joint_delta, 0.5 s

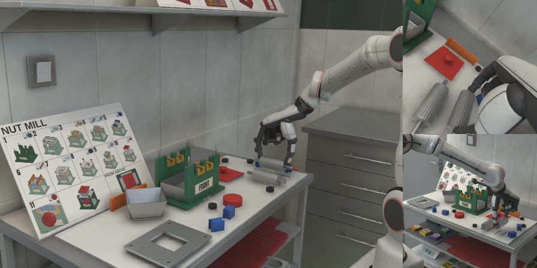R joints 31 6 110 27 47 -79, 590 -196 84, 2 0 -100, 98 18 2, 53, tips 21 16 177, 22 118 178, 9 62 96, -14 58 85, -30 57 77. Torso joints 408. Base. Camera -190 907 530, 69 -67 -27, -69 -72 2

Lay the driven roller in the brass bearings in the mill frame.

R344455429313543781485t503542492i503458492m500501493r499503495l500501496 B500500500
